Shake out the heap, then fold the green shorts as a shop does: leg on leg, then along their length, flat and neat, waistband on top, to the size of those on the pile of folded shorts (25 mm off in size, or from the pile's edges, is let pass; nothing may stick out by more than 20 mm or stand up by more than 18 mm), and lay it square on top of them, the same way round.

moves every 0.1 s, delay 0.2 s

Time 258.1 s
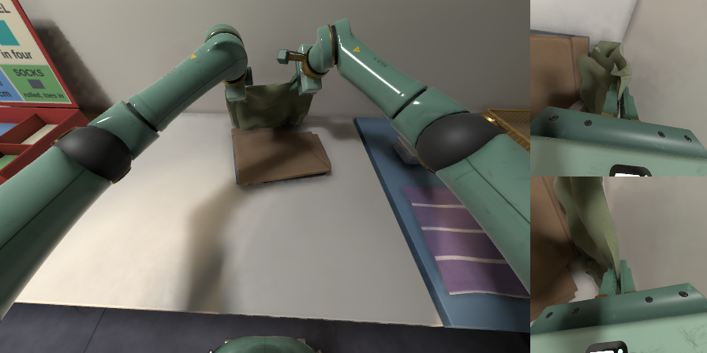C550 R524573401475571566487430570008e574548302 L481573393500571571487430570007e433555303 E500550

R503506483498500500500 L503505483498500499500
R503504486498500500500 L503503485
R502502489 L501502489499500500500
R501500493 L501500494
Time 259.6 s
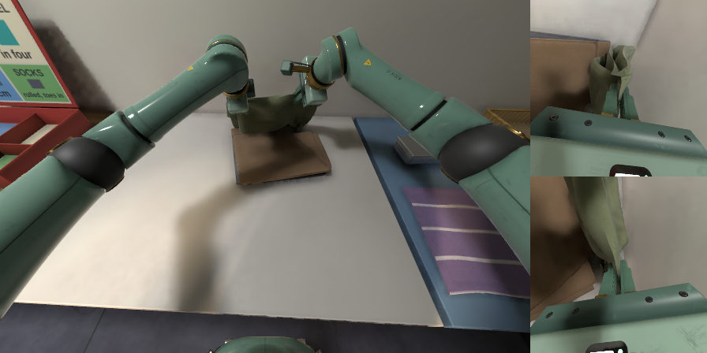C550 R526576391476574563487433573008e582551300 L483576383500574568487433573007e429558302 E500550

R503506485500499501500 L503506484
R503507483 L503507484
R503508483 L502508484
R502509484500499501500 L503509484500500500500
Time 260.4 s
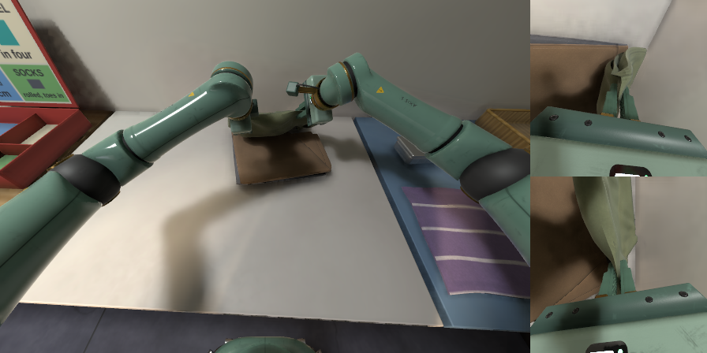C550 R528583379474573563487432572008e593559294 L485583371500573568487432572007e425565299 E500550

R503509485 L503509485
R503509486501499501500 L503509485500500500500
R502510486501499502500 L502510486501500500500
R502510486501499502500 L502510487502500500500
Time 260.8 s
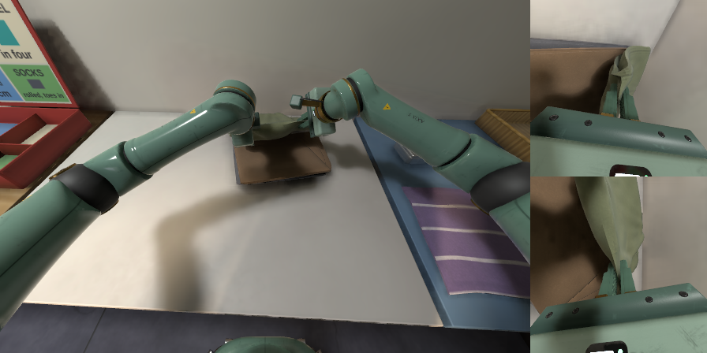C550 R529588373472572564487431571008e598562291 L486588365500572569487431572007e423569298 E500550

R502511487502498501500 L503511487502500501500
R502512487502498501500 L503511486502500501500
R502511486502499502500 L503511486502500500500
R503510486501499502500 L502511487502500500500
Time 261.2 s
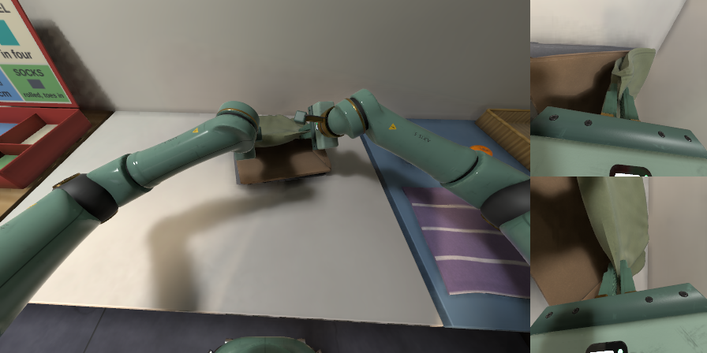C550 R530593367469569565487429569008e602567286 L487593359499570571488429569007e422573295 E500550

R502510486501499502500 L502510486502500500500
R502510486502499502500 L502509486502500501500
R502508485503499501500 L502509485502500501500
R503507485503499501500 L503508485503500500500
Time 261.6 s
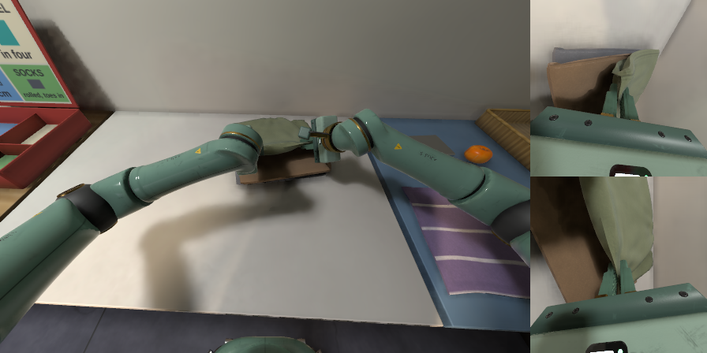C550 R531598361466566567488427567008e606571281 L488598353499568574488427567007e421577293 E500550

R503507485502499501500 L503507485503500500500
R502506487502499501500 L502505488502500501500
R501503491502499501500 L502504491502500501500
R501501495 L501502494501500500500
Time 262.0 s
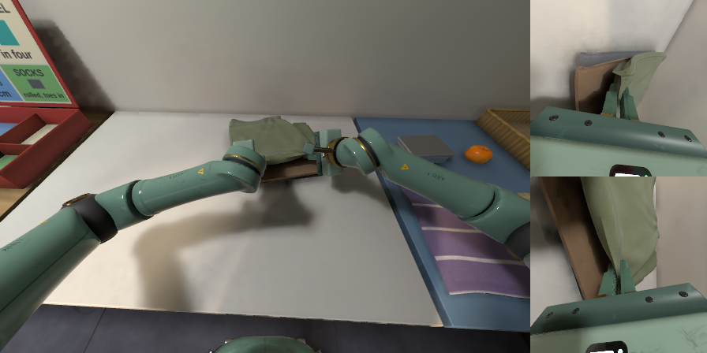C550 R532601355465563569488424564008e610574276 L489601348499565576489424564007e421581291 E500550

hold
hold
R500500499
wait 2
L500500500
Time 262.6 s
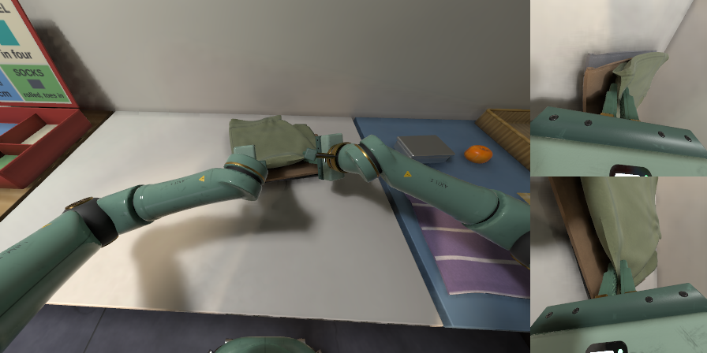C550 R532602354464563569488423563008e611574275 L489601346498564577489423563007e421582290 E500550

hold
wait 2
R500499499500500500510 L500500499500500500510
hold
hold
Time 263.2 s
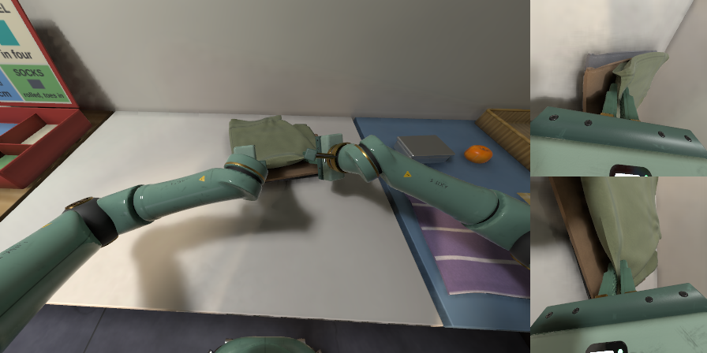C550 R532602354464563569488423563008e611574275 L489602346499564577489423563007e421582290 E500550

hold
hold
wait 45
R499499500500500500508 L500499500500500500509
hold
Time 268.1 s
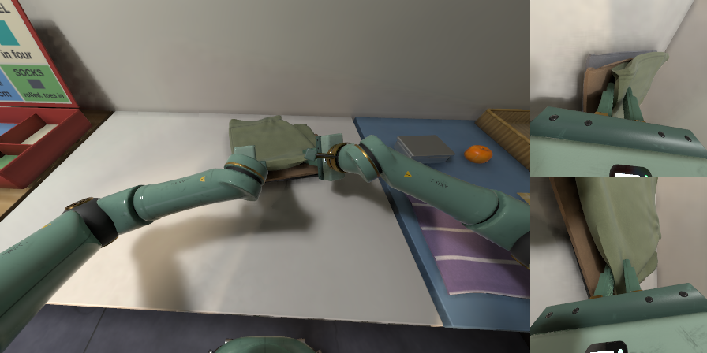C550 R532602354464563569488423563018e611574275 L489602346499564577489424563017e421582290 E500550

R500500499
L500501498500500500500
R501499497 L501500496
R501498493 L501499492e500499500
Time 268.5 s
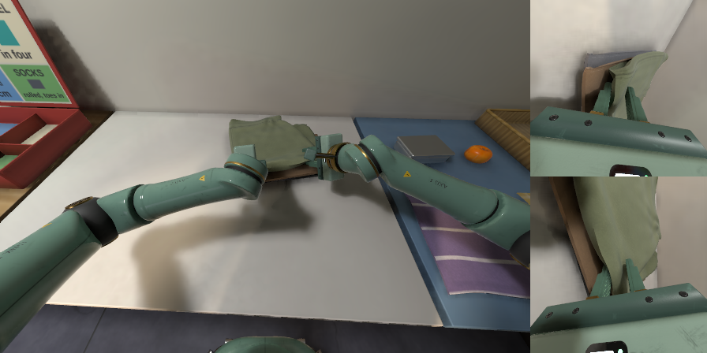C550 R532602354464563569488423563026e611574275 L489601347498563577489423563026e421582290 E500550

R502497487499500500500e507493497 L502498486498500500500
R504497481497500499500 L503497481496500499500
R505498478495500499500 L505497478495500499500
R504498477495500499500 L505498477496500499500
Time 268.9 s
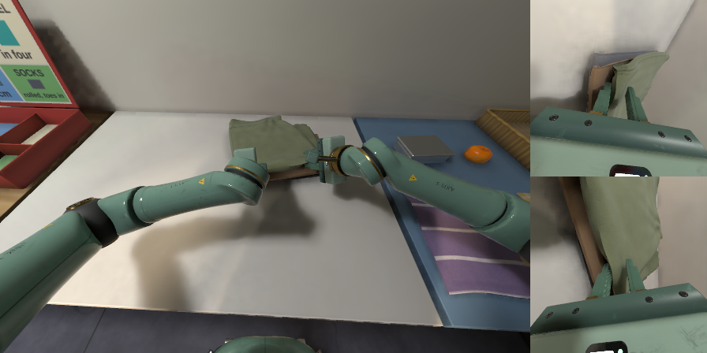C550 R533601349465564568488425565026e614572273 L490601341499566575488425565026e422583289 E500550

R504498477495500499500 L504498478496500499500
R504498479495500499500 L503499479495500500500
R504496481494500499500 L504496480494500499500
R504493482492500498500 L504492482493499499500e512503500
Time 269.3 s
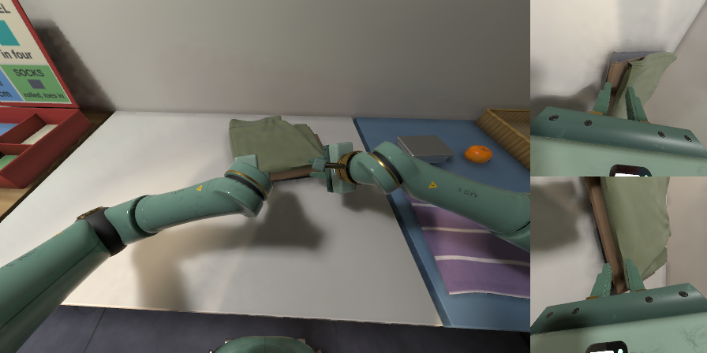C550 R535600339466569563487430570026e617569271 L492600332500571571488430570026e425588287 E500550

R503488485491500498500 L503488485491499499500e508492508
R502484488490500498500 L502484488490500498500e502478517
R502484492491498497500 L500484492490500498500e496471520
R502487496494494496500 L497488495491500499500e493473516
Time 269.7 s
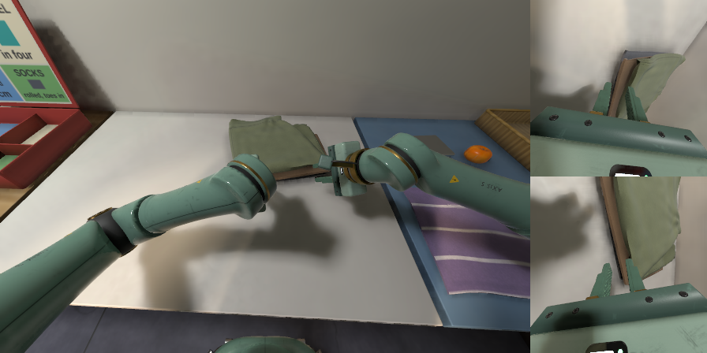C550 R536596333467578554486440579026e619564272 L493595325502579561486440578026e428585290 E500550

R504490499495492495500 L495490498492500499500e491477511
R507490500496492494500 L494490498493500498500e489480508
R509490502496492494500 L492490498493500498500e486481507
R511491503496493495500 L489491498493500498500e483480505
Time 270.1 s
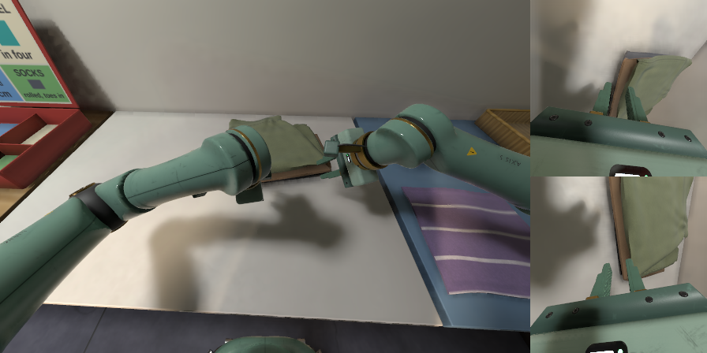C550 R538591332468584544474448581026e619558275 L492591323504586551484450585026e424575295 E500550

R514492504496493495500 L487492500493500498500e480481503
R517492505496492495500 L486492500493501498500e480485500
R520493506496492495500 L484493501493501498500
R521493508496492494500 L481493503493500498500
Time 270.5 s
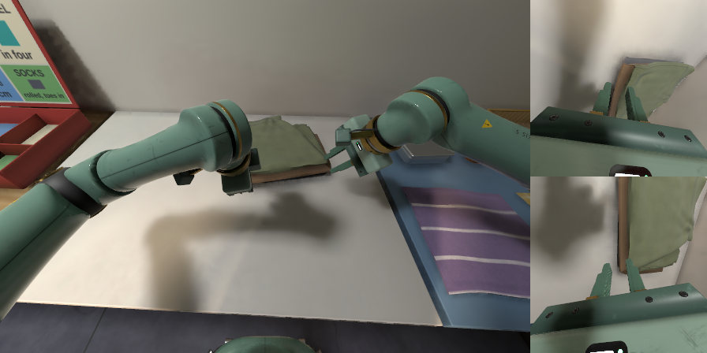C550 R544587334470589535460456580026e620553275 L486587323507590542484459590026e417567297 E500550

R523495509496493494500 L479495504493500498500
R525495511496493494500 L477495506494500498500
R527496512496492495500 L475496508494500498500
R528497514496492495500 L473497510493500498500e483504491
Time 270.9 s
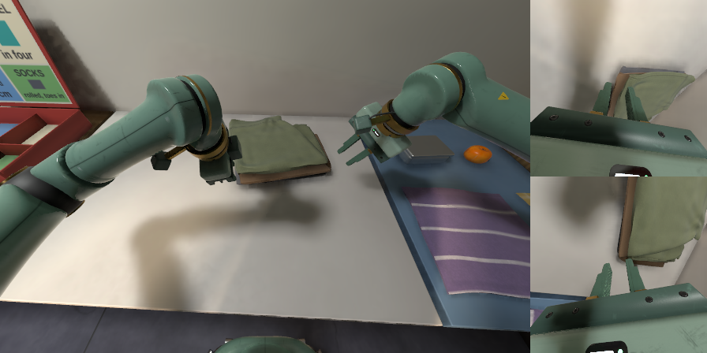C550 R555585338474593526448464577026e621548275 L477585325510594533483469594026e409565294 E500550

R526498513496493495500 L475498511494500498500e486504492
R521499511497495496500 L480499510496500499500e489502493
R514499507499497497500 L487499506497500499500
R506499502 L494499502
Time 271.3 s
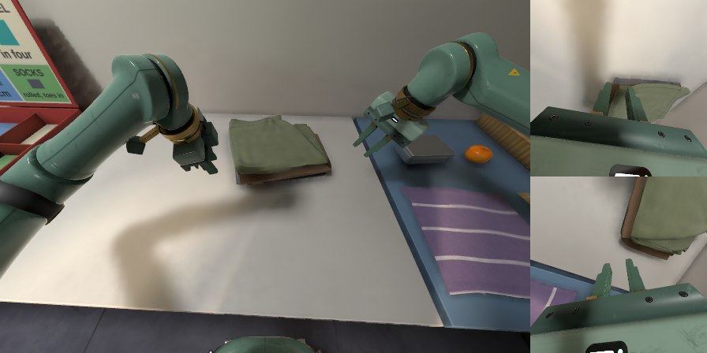C550 R566584343478596517438472573026e620545276 L467584330513596524483478596026e402566290 E500550

hold
hold
hold
R497499499501503501500 L503500498502500501500
R493500499502506503503 L506501497505500501503
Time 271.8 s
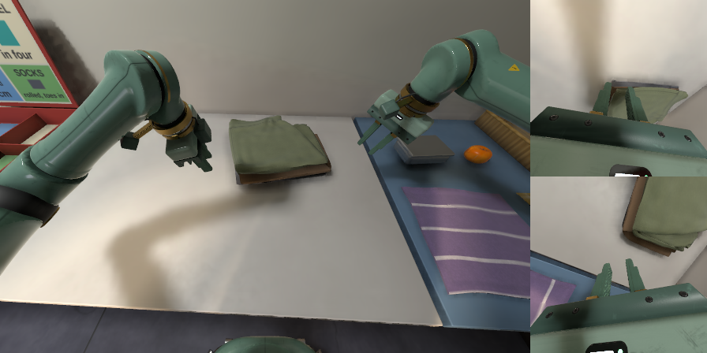C550 R567584344479596517437473572026e620544276 L465584331514596523482479596026e401566290 E500550

R490502499504508505500 L510502497507500502500
R486504498505510507500 L513504497508500502505
R484506498506512507500 L515505499509500503500
R483507498506512507504 L515507500510499503500
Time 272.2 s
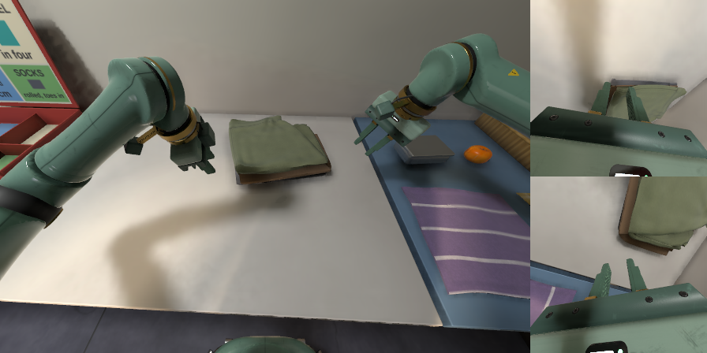C550 R564585344476594523445467577029e621548275 L469585330511595531483472594032e404568290 E500550

R482508498506512508500 L515508502510499502500
R481509498505512508500 L516510503509500502504e517518500
R480511497505512507500 L517510504509500502500e519519499
R479512498506511507504 L517511505509500503500e520519498
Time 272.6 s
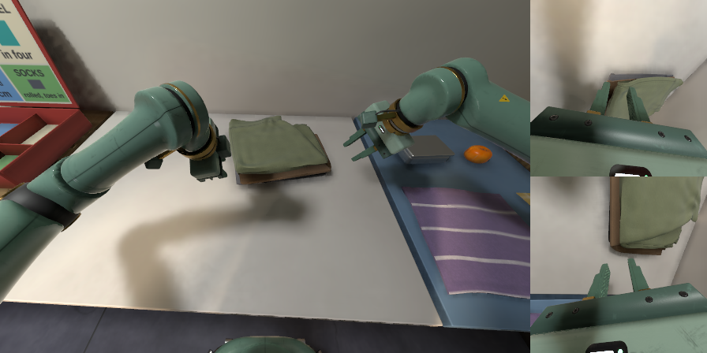C550 R556588343471589536465455582033e622553273 L475588330507590544483458589036e410574291 E500550

R478511499507509507500 L518512507510500503500e520520496
R477512500509507506500 L518513508512500503504
R475515503511504505500 L519515511513499503500
R473517505513500505503 L519517513513499503500
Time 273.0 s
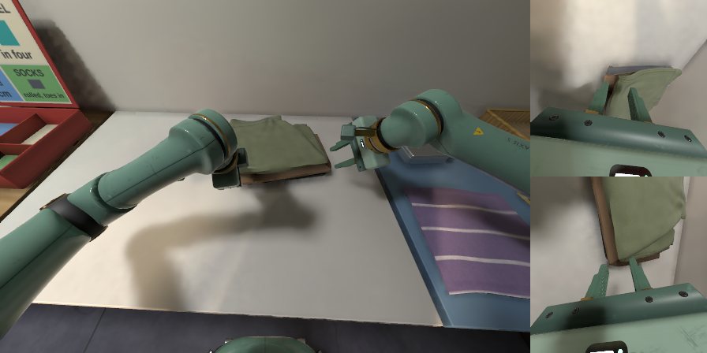C550 R547594343469582549482444581037e620561272 L483594333504583556485445582040e419582290 E500550

R477515505511499503500 L516515512511500502500
R483511504508499502500 L511511509509500501500
R491505502 L505506504505500501500
R497502500502500501500 L502502501
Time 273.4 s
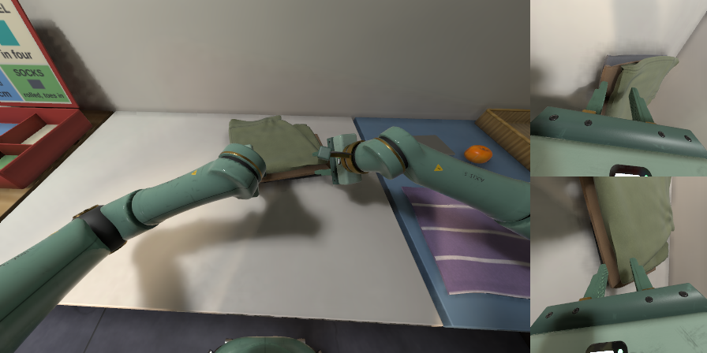C550 R536601345466571562487431571040e616569273 L490601338500572569487431571039e424586288 E500550

R500499500
R501499500500500500500
hold
hold
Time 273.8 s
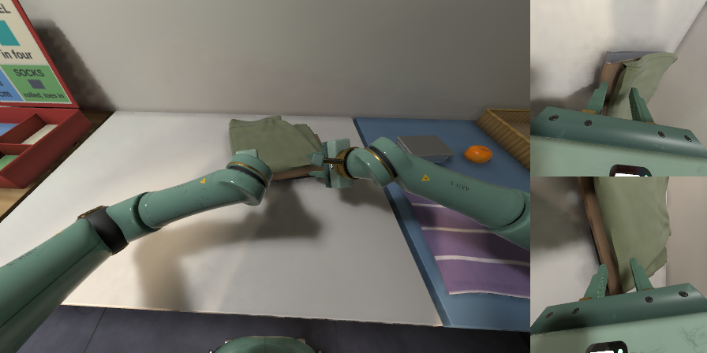C550 R535601346465568564487429569040e615570273 L491602339499570571488429569040e425586288 E500550

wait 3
L500500500
hold
hold
R499500500 L500500501
R499501502 L499501503
R499502504 L499502504
R499502505 L499502506
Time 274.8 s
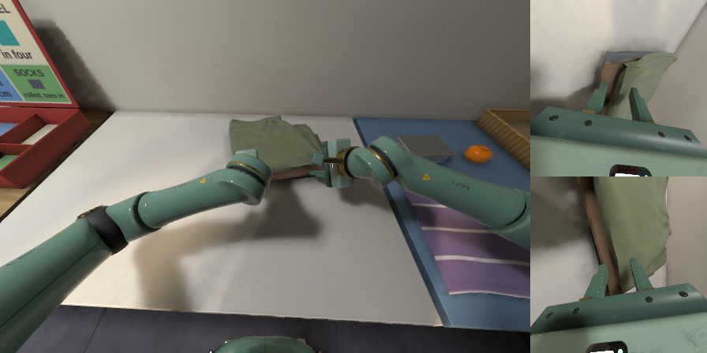C550 R535602346465569564487429569040e615570273 L491602339499570571488429570040e424586288 E500550

R499501505 L499503507
R499500506 L499503507
R500500500 L500500499
L500501497
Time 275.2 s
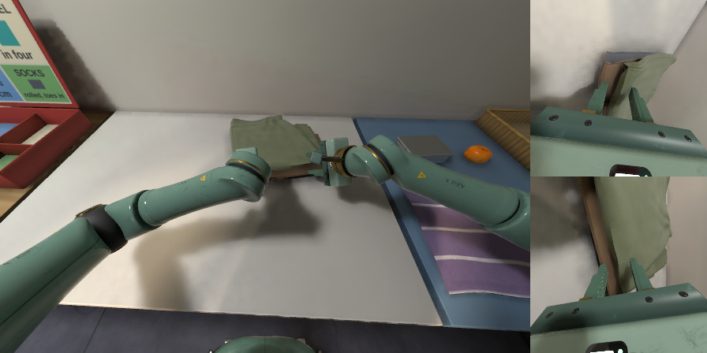C550 R535602348465569564487429570040e614571274 L491602342499570571488429570039e424585289 E500550

hold
R500499499
hold
hold
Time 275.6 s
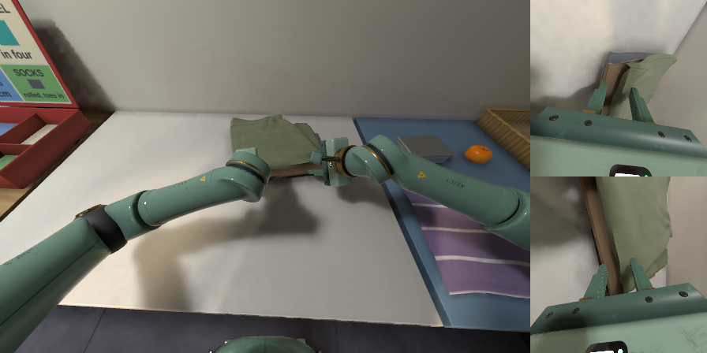C550 R535602348465569564487429569040e614571274 L491602341499570571488429570040e424586288 E500550

R500493499497501499500 L500494499497500499500
R501487499493501498496 L500488499493501498496
R501485500489501497500 L501485499489501498500
R500487501486502496500 L501487500486501498500
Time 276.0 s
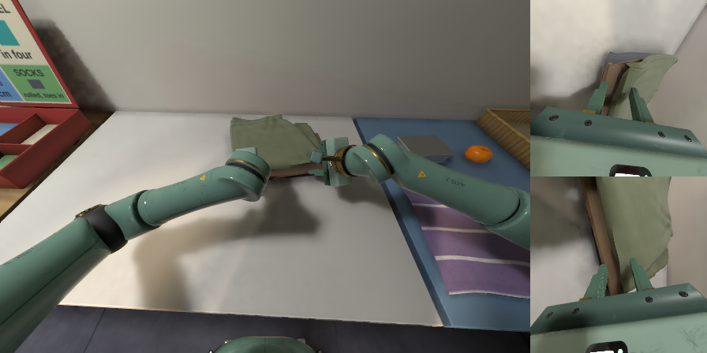C550 R535600347466571562487432572039e614568276 L491601341500573569487432572038e425585289 E500550

R499492503484502495500 L501493503484500498500
R498498506484502494497 L501498507484500499497
R497501510485501494500 L502500511484500499500
R496501513485501494500 L503500513484499499500
